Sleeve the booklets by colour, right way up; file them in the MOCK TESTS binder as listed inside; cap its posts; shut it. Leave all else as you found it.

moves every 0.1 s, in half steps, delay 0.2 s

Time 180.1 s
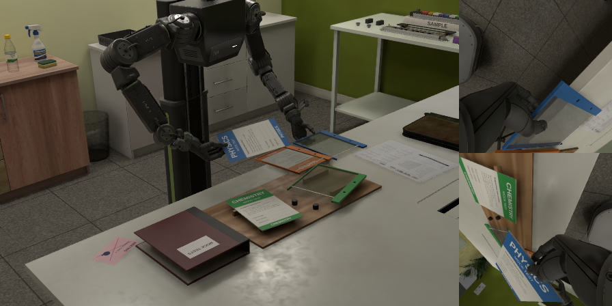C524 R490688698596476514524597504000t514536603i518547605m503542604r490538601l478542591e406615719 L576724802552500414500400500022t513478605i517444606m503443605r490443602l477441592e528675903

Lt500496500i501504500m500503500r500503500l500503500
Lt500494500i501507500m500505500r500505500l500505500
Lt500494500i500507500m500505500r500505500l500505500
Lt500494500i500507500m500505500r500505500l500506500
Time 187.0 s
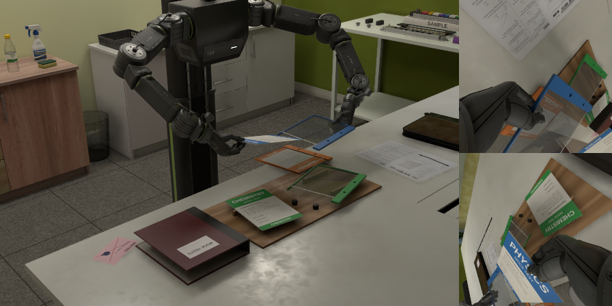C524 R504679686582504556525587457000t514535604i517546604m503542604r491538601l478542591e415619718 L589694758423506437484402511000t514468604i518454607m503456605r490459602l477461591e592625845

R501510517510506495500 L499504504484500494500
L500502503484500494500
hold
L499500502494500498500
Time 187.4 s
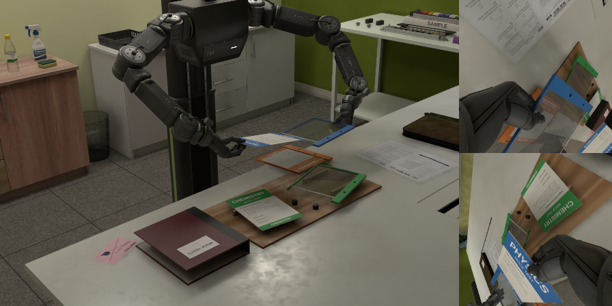C524 R504681689585499553526589461000t514535604i517546604m503542604r491538601l478542591e414621719 L589695759423503437480404520000t514468604i518454607m503456605r490459602l477461591e592627848

hold
Rt498537474r500498498
hold
hold
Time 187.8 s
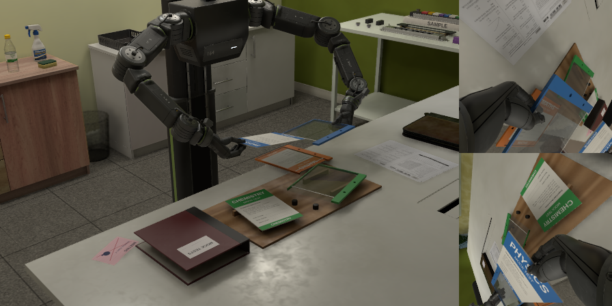C524 R504682689585498553526589462000t514535604i517546604m503542604r491538601l478542591e414622719 L589695758423502437479405523000t514468604i518454607m503456605r490459602l477461591e592629849

hold
Lt499458471m500506497r501507496
Rr500498499 L496496502
hold
hold
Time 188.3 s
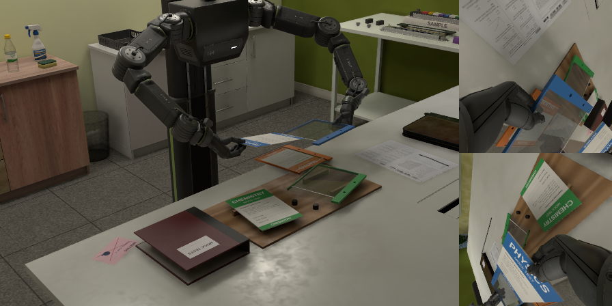C524 R504682689585498553526589462000t513535604i517546604m503542604r490538600l478542591e414622719 L589695758423502437479405523000t513468604i518454607m503456605r490459602l477461591e592629849

hold
R506502518504502501500 L499498502500500503500
R511506533506504502500 L499500502
R521512542
R527516539
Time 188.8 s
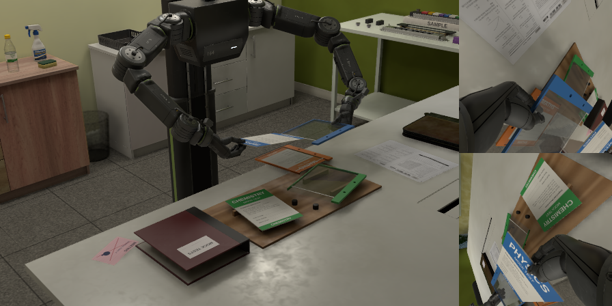C524 R505682690585498552525589462000t513535604i517546604m503542604r490538600l478542591e414622719 L589695758423502437479405523000t513468604i518454607m503456605r490459602l477461591e592629849

R523520528
R515522516 L500498503
R506522508
R502520504
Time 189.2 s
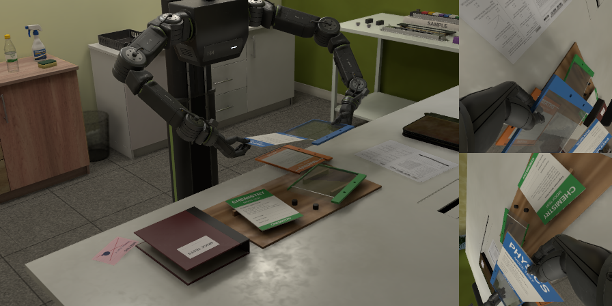C524 R509685696586498551524590463000t513535604i517546604m503542604r490538600l478542591e414623719 L589695758423501437480405523000t513468604i518454607m503456605r490459602l477461591e592629849

R499516504
R498510506
R494504510
R493504515
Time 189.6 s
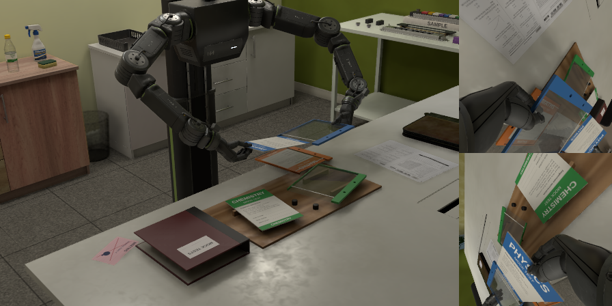C524 R510689697586498551524590463000t513535604i517546604m503542604r490538600l478542591e416625719 L589695758423501437480405523000t513468604i518454607m503456605r490459602l477461591e592629849

R501506517501498498500
R515510516504496498500
R531514513507492495500
R539518510510488495500
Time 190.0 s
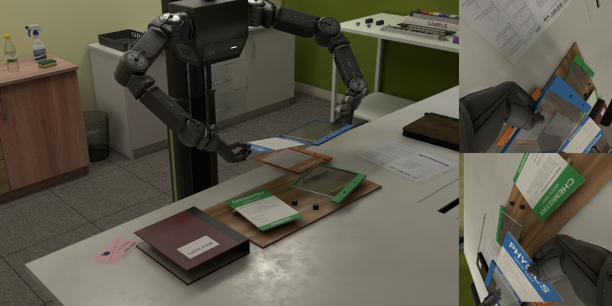C524 R509690699586498551524590464000t513535604i517546604m503542604r490538600l478542591e415626720 L589695758423501437480405523001t513468605i518454606m503456605r490459602l477461591e592629849

R540514509511488496500
R535506509511490496500
R522500508
R510498506
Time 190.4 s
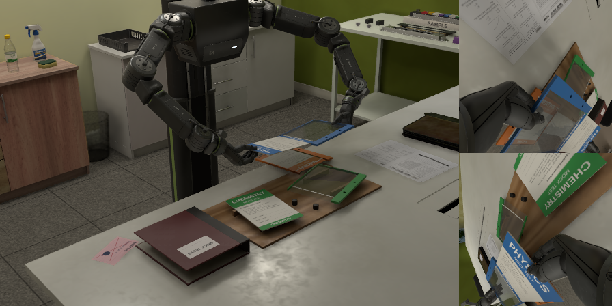C524 R515693700582493556528591470000t513535604i517546604m503542604r490538600l478542591e422630719 L589695758423501437480405523001t513468605i518454606m503456605r490459602l477461591e592629849

hold
hold
hold
hold
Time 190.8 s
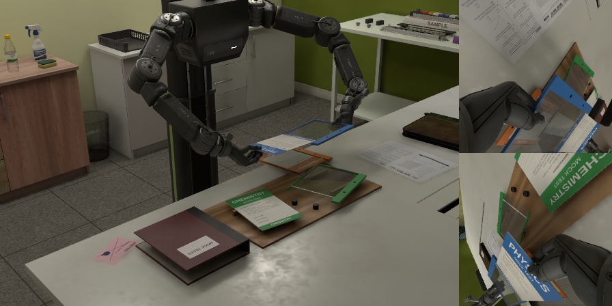C524 R518693701581491558530592473000t513535604i517546604m503542604r490538600l478542591e425632718 L589695759423501437480405523001t513468605i518454606m503456605r490459602l477461591e592629849

hold
R497498500
hold
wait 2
Li496531481m501505498l500501500
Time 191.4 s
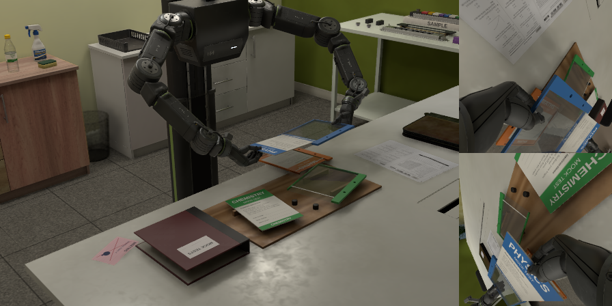C524 R518693701581491558530592473000t513535604i517546604m503542604r490538600l478542591e425632718 L589695758423501437480405523001t513468605i518454606m503456605r490459602l477461591e592629849

hold
R502498504501498498500 L497498500
R513506509505494497500e527508500 L491498495
R528512514508490494500e548520499 L483498486
R540514518508490494500 L474498478
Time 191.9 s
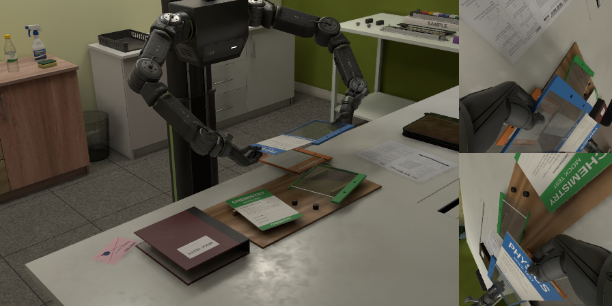C524 R518693701581490558530592474000t513535604i517546604m503543604r489539600l478542591e426632718 L589695758423501437480405523001t513468605i518455606m503456605r490459602l477461591e592629849

R543514524505492494500t499538473i498479488r501498499 L470498471
R539508531504496495500 L467498468
R537502537 L465498467
R534498537 L462498467
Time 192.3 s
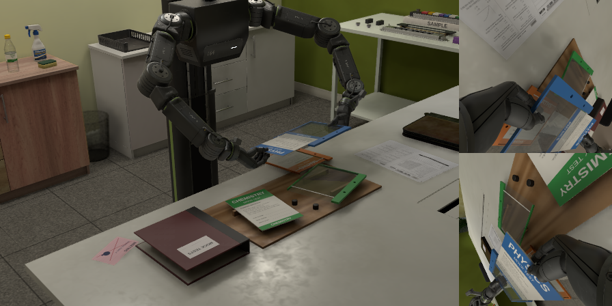C524 R525696704577485562534592479000t513535604i518546604m503543604r490539600l478542591e433635718 L585695754423501437480405523001t513469605i518455606m503456605r490459602l477461591e592629847

R534496537 L464498469
R528498532 L468498472
R520498526t500531481i498484492m501489493r500498499 L477498477
R511498518t498511496i499494498m500496498r500499500 L485498487496500505500
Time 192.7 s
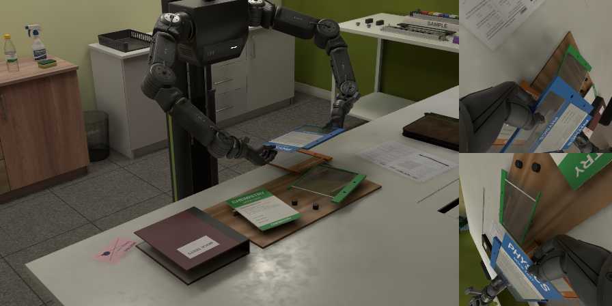C524 R532696711577484562535592480000t513535604i518546604m503543604r490539601l478542591e437637719 L578695747423501437480405523001t513469605i518455606m503456605r490459602l477461591e590630842

Rt500499500i500501500m500501500r500501500l500501500 L493498496493500508500
Rt499499500i500501500r500502500l500502500
Rt499499499i500502500m500503501r500503500l500503500 L497498500
Rt499499499i500503500m500504501r500503500l500503500
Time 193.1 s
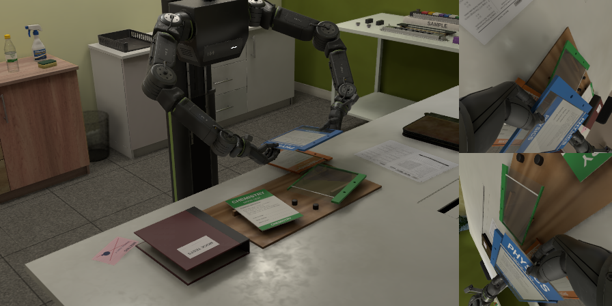C524 R533696713577484562535592480000t514532604i518547604m503542603r490540601l478543591e437637719 L576695745423497437483405525001t513469605i518455606m503456605r490459602l477461591e590632841

Rt499494499i501506500m500509501r500508501l500506500 L497498500i496530482m501504498l501502499
Rt499488500i500511501m500516502r500513501l498512501
Rt499491501i500508501m500517502r500512501l499509501
Rm500516503r500509501l500508500
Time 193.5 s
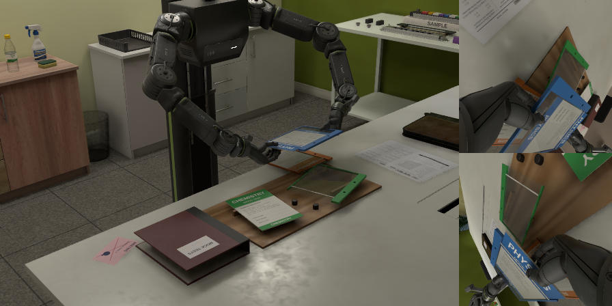C524 R533696713577484562535592480008t513529604i519551604m503546603r490546601l478548591e437637719 L577695745423497437483405526001t513469605i518455606m504456605r490459602l477461591e589632841

R499498502i499501500m500512502l500505500
R477502475m500500501
R451508441m500494500
R427504416e497500500
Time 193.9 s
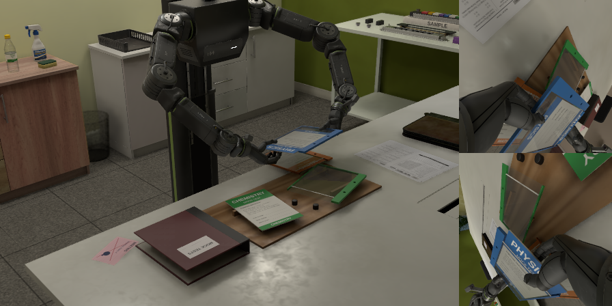C524 R533696713577484562535592480027t512521605i518558605m503564605r490557602l477558592e437637719 L576695745423497437483405526001t513469605i518455606m504456605r490459602l477461591e589632841

R421496408 L499496502497500503500
R440490432i500499500 L499494502492500512500
R468492464 L499492502486500522500e488530495
Ri500499500 L497490503481500531500
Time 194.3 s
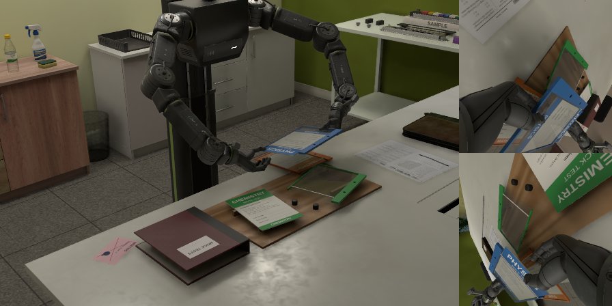C524 R521697698577484562535592480024t512521605i517558605m503558605r490557602l477559592e436637719 L576695745423496437483405526001t513469605i518455606m504456605r490459602l477461591e589632841

L497488503480500535500
L497488503478500537500
L499488502478500537500
L497488503478498537500
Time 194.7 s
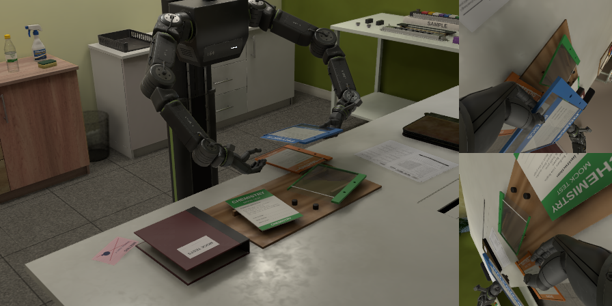C524 R519696696577484562535592480024t512521605i517557605m503557605r490557602l477559592e436637719 L576693745425476438500406535001t513469605i518455606m504456605r490459602l477461591e587638840

L497488503478496537500
L499486504478492534500t501457472i496530482m500503499r502508495
L499486504478488531500
L498484506478484526500
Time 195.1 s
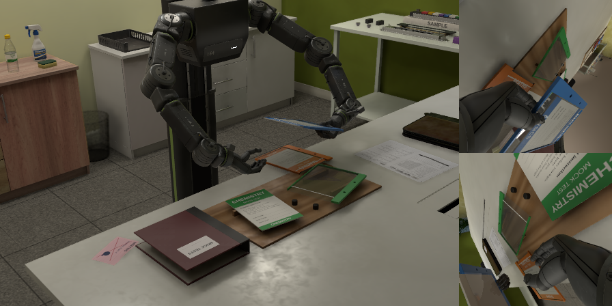C524 R519696695577484562535592480024t512521605i517557605m503557605r490557602l477559592e436637719 L576691745434453442520414547001t513469605i518455606m504456605r490459602l477461591e583647838

L499484507480482523500t501457471r500506496
L501484508481478518500
L501486508483474517500
L501484508483470517500
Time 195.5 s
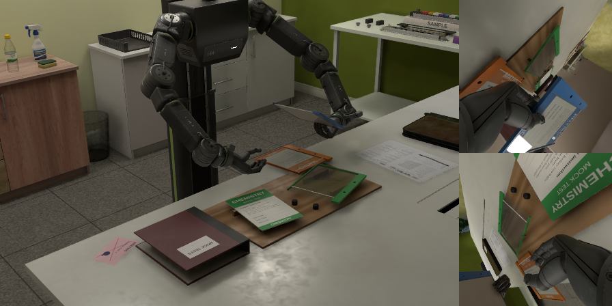C524 R519696695577484562535592480024t512521605i517557605m503557605r490557602l477559592e436637719 L577688746448437443527424559001t513469605i518455606m504456605r490459601l477461591e579653840

L502484510484468515500
L503484508484466515500
L502484507483466514500e481526528
L502488507487476512500e484518515
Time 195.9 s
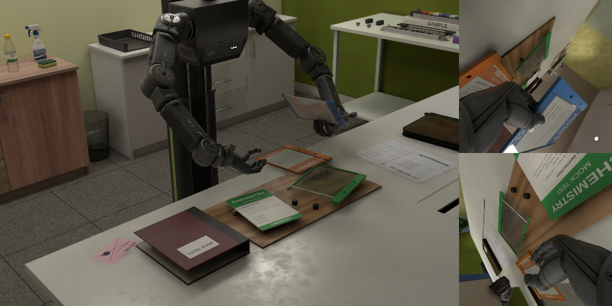C524 R519696696577484562535592480024t512521605i517557605m503557605r490557602l477559592e436637719 L578685747465427442522433571001t513469605i518455606m504456605r489459601l477461591e578657847

L500490506e492508509
L509484508507494504500e512488523
L518470513524496503500
L527450508534500503500
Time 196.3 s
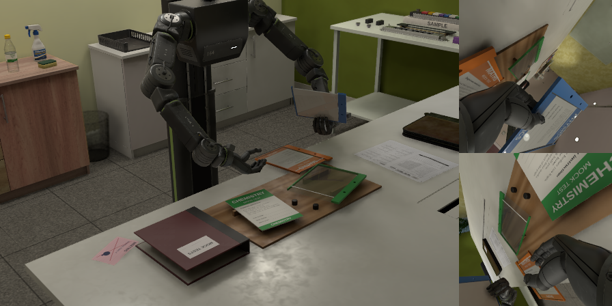C524 R519696696577484562535592480024t512521605i517557605m503557605r490557602l477559592e436637719 L579683748477422442516439577001t513469605i518455606m504456605r489459601l477461591e575661851

L535436499540504503500r501505497
L540428490540508503500
L543426487541508501500
L537438497538502499500
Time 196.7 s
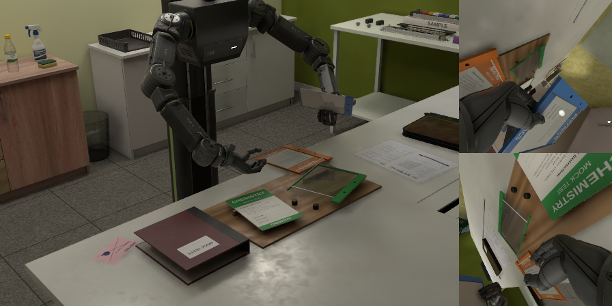C524 R519696696577484562535591480024t512521605i517557605m503557605r490557602l477559592e436637719 L584675748478435427517424563001t513469605i518455606m504456605r489458601l477461591e583652859

L528452514534494498500
L514478536527484494500
L501498554521474491500
L488520569516468490500
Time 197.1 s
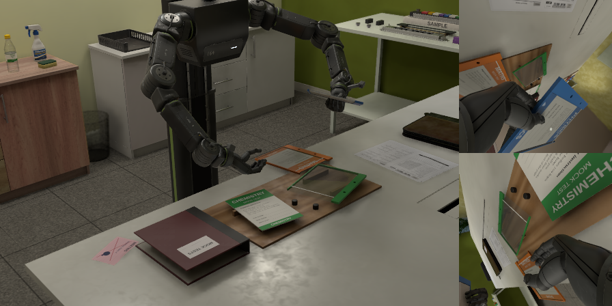C524 R519696695577484562535592480024t512521605i517557605m503557605r490557602l477559592e436637719 L591666747478454414517412544001t513469605i518455606m504456605r489458601l477461591e591635862

L480532578512464489500
L475542584509462489500
L473546586508460488500
L475548587508460488500
